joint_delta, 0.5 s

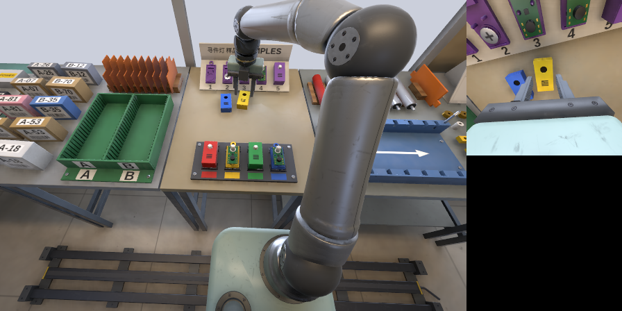R joints 8 32 34 85 -18 68 35, 580 141 48, 0 0 -100, -13 -99 0, 47. Torso joints 314. Camera 2 153 512, 54 3 -84, 5 -100 0

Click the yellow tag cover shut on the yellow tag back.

R497510492523494467506500
